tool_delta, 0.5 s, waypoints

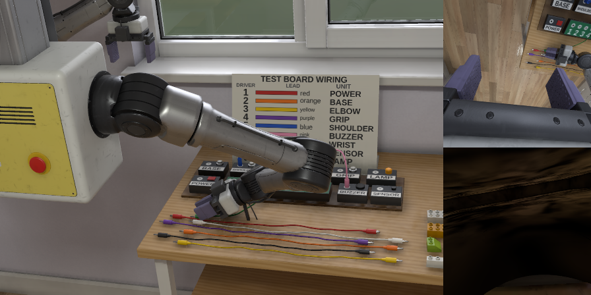R -141 948 1528, -90 44 6, -7 0 -100, 19. L -291 575 1723, 0 100 0, 96 0 -27, 94. Base. Camera 974, -4 45 89, 100 9 0

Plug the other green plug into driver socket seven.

R499500500500500500481 L500500499 B500500500
